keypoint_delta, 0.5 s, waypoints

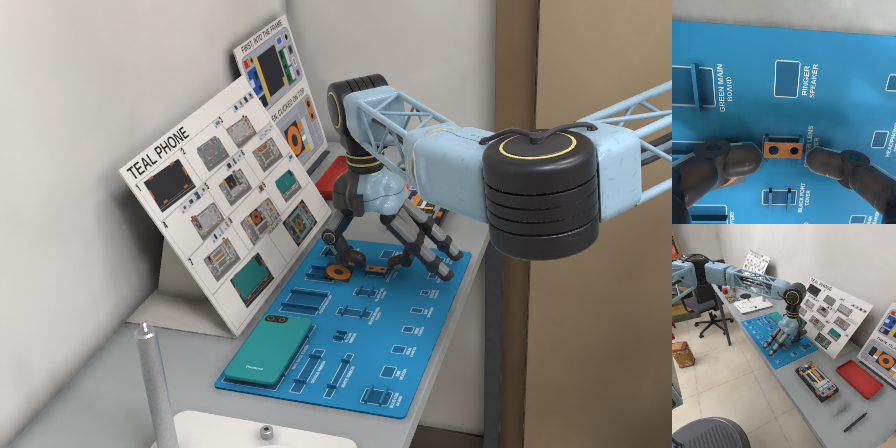R 16 744 1275, 4 100 -2, 95 -5 -32, 35, tips 0 -30 158, 30 125 157, 0 28 161, -30 123 159. Camera 759, -3 46 89, 100 7 0

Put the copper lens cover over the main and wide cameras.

R502506498501499501492501503t500501500i500499500m500500500r500503497
